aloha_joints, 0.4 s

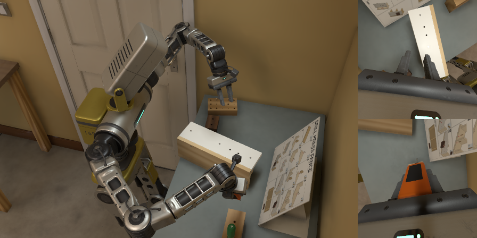R joints 91 45 -81 93 -82 78 -44, 508 -148 263, 15 36 -92, 99 0 16, 42. L joints 117 76 -97 123 -76 77 4, 396 244 319, 30 -30 -91, -70 -71 0, 31. Torso joints 469. Base. Camera 598 -909 1445, -24 65 -73, 96 29 -5
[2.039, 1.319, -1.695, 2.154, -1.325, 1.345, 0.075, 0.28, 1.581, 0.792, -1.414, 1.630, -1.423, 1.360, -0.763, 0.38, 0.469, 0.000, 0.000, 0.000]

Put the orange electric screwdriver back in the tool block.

[2.040, 1.319, -1.694, 2.153, -1.323, 1.347, 0.075, 0.28, 1.693, 0.594, -1.548, 1.400, -1.455, 1.591, -0.751, 0.29, 0.468, 0.000, 0.000, 0.000]
